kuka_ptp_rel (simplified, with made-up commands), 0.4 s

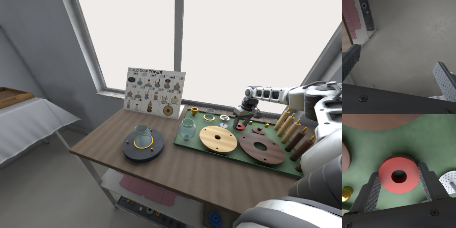R joints 95 77 -121 52 108 -70 -10, 363 -655 23, 0 0 -100, 31 95 0, 56. L joints 170 46 -128 91 -39 115 -121, 307 274 471, 0 -1 -100, -34 94 -1, 110. Torso joints 355. Base. Head -31 35. Camera 116 -45 467, 71 -42 -57, -51 -86 0

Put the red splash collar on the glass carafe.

R: PTP_REL {A1 9.65, A2 3.38, A3 4.74, A4 3.56, A5 -8.98, A6 -11.26, A7 2.44}
R: GRIP(45.7)
